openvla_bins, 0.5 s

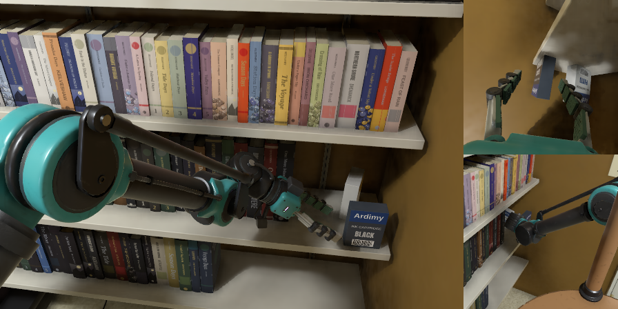R 230 158 937, 84 46 30, -1 -54 84, 81. Camera 722, 0 -84 -54

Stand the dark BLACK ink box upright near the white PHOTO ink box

130 127 128 127 129 128 178
